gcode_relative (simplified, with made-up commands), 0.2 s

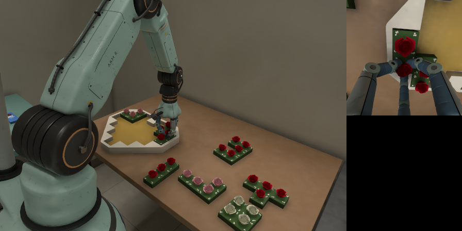R 458 131 866, -1 0 -100, 43 90 0, 13, tips 0 -13 145, 12 7 145, -14 8 145. Base. Camera -179 -437 1421, 67 57 -48, 66 -75 3

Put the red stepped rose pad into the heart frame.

G91 G1 X-0.2 Y-0.2 Z-1.8 A0.0 B0.0 C0.0 S0.0
